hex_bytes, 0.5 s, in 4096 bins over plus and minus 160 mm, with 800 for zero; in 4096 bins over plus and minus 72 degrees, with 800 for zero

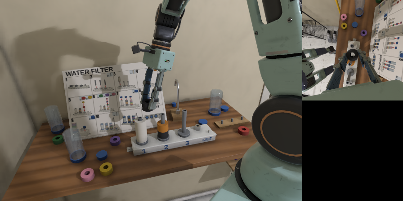R -25 311 588, -26 95 -17, -55 0 84, 40. Base. Camera 1367, -2 47 88, 100 5 0

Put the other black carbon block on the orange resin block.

71A78081E800800800C3C800800800
